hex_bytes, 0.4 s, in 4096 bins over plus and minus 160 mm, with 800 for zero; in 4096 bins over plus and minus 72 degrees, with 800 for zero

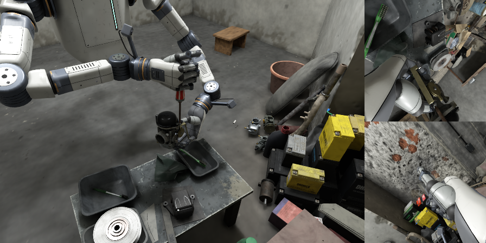R 45 292 595, 89 5 46, 46 -2 -89, 0, tips 67 94 80, 22 42 70, 5 41 71, -11 37 69, -29 45 73. L -27 514 545, -70 -23 -68, 2 -95 30, 50, tips 12 -13 124, 23 -69 125, 5 -86 125, -17 -84 121, -26 -73 109. Camera 916, -1 64 77, 100 2 0

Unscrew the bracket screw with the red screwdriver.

7F6657775AFE7FD7EAFFF8008008008008008008008008008008008008008008007CF80B7FF7BF69E7ADA2F800800800800800800800800800800800800800800800
